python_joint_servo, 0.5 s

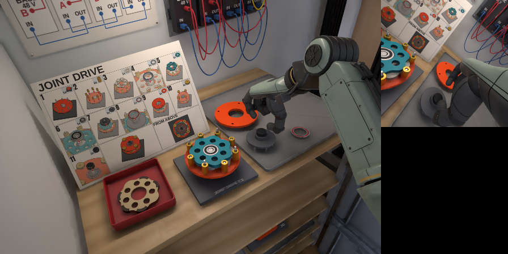R joints 24 1 115 16 -80 -23, 545 -122 78, 3 1 -100, 100 3 3, 27, tips 22 25 129, 22 89 131, 8 53 90, -13 48 80. Torso joints 681. Base. Camera 155 265 504, 72 -31 -62, -48 -87 -11
arm.servo_j([0.414, 0.013, 2.007, 0.284, -1.403, -0.401])
arm.gripper.move(0.027)
arm.move_thumb(0.022, 0.025, 0.129)
arm.move_index(0.022, 0.089, 0.131)
arm.move_middle(0.008, 0.053, 0.090)
arm.move_ring(-0.013, 0.048, 0.080)
torso.move(0.681)
base.move(0.000, 0.000, 0.000)

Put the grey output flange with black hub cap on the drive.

arm.servo_j([0.408, -0.001, 2.006, 0.270, -1.371, -0.387])
arm.gripper.move(0.026)
arm.move_thumb(0.022, 0.025, 0.128)
arm.move_index(0.022, 0.087, 0.130)
arm.move_middle(0.008, 0.052, 0.090)
